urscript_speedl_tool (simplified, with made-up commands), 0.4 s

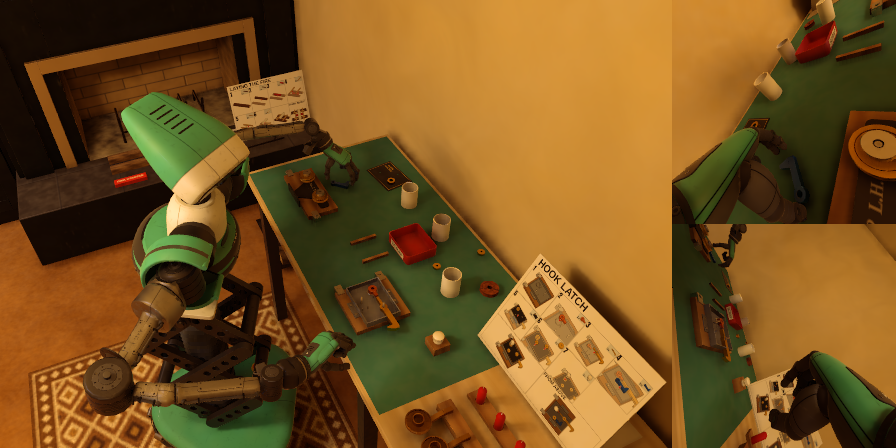R -4 1206 854, 75 65 17, 28 -53 80, 20, tips 15 22 124, 15 71 125, 6 43 74, -10 40 66, -21 40 59. L -22 1356 1721, 0 100 0, -96 0 29, 80, tips 15 1 125, 24 -94 125, 6 -94 125, -10 -40 66, -21 -39 60. Base. Camera 1389, -2 68 74, 100 3 0

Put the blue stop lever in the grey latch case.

right: speedl(in_tool([0.000, 0.000, 0.000, 0.00, 0.00, 0.00]), a=5)
right: rq_move(200)
right: set_thumb([0.000, 0.000, 0.000])
right: set_index([0.000, 0.000, 0.000])
right: set_middle([0.000, 0.000, 0.000])
right: set_ring([0.000, 0.000, 0.000])
right: set_little([0.000, 0.000, 0.000])
left: speedl(in_tool([0.001, 0.000, 0.026, 0.00, 0.00, 0.00]), a=5)
left: rq_move(45)
left: set_thumb([0.000, 0.000, 0.000])
left: set_index([0.000, 0.000, 0.000])
left: set_middle([0.000, 0.000, 0.000])
left: set_ring([0.000, 0.000, 0.000])
left: set_little([0.000, 0.000, 0.000])
set_base([0.000, 0.000, 0.000])
